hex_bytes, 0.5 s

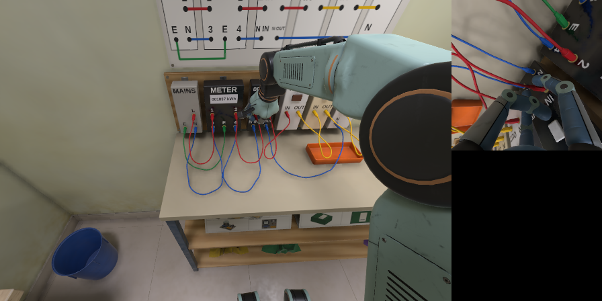R 118 399 543, -3 91 41, -5 -41 91, 28, tips 0 28 103, 17 10 147, -17 9 146. Base. Camera 535, 0 72 70, 100 0 0

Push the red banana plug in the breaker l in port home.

7FD7FD7F9800800800F9180080080072577E7948D4789795800800800
